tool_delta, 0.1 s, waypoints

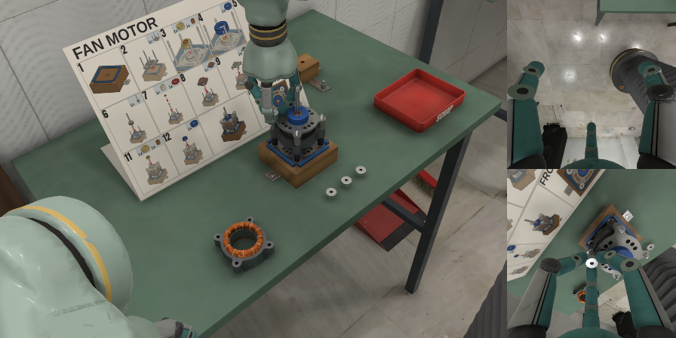R -6 550 669, 0 100 0, 77 0 -64, 16, tips 0 -16 147, 14 8 148, -14 8 147. L -127 445 124, 0 100 0, 35 0 94, 142, tips 0 82 147, 71 -41 147, -71 -41 147. Base. Camera 676, -5 72 69, 100 7 0

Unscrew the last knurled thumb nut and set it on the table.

R500500501500500419484t500511494i489494492m511493493 L500500500500500500500 B500500500
